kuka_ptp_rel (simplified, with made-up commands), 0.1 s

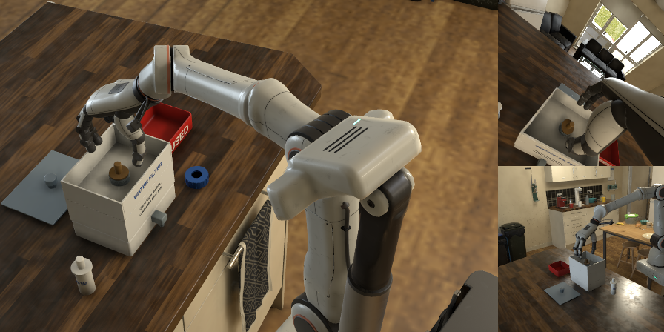R joints 12 2 107 16 43 -53, 643 -41 214, 6 1 -100, 97 23 6, 85, tips 21 14 177, 34 119 178, 9 120 178, -14 57 94, -30 56 85. Torso joints 528. Base. Camera -265 636 1279, 44 -55 -71, -78 -63 0

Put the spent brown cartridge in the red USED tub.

PTP_REL {A1 -0.08, A2 -0.05, A3 0.35, A4 0.22, A5 -0.35, A6 -0.02}
GRIP(67.8)
SET_thumb({thumb_x 0.0, thumb_y 5.0, thumb_z 0.0})
SET_index({index_x 0.0, index_y -5.0, index_z 0.0})
SET_middle({middle_x 0.0, middle_y -6.0, middle_z 0.0})
